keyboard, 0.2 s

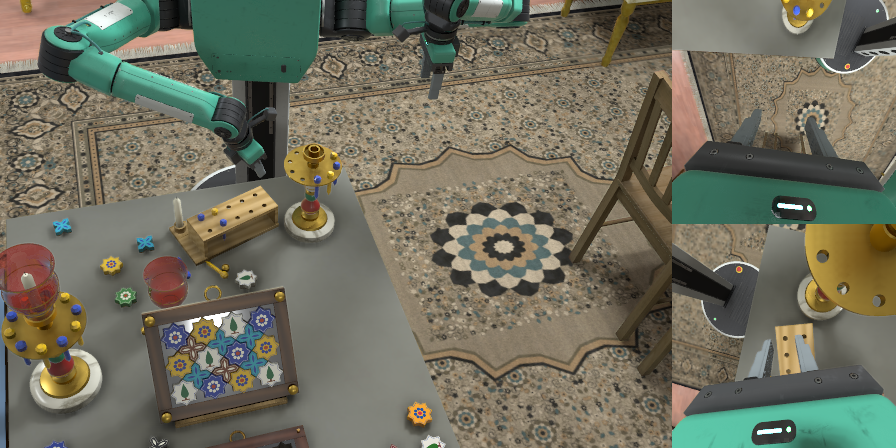R -105 1320 1335, 27 94 22, 65 0 -76, 33. L 280 1038 1339, 0 100 -1, -15 1 99, 65. Base. Camera 2298, 5 75 66, 100 -7 0

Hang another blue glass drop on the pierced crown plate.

R> a27 f20 s36 q1
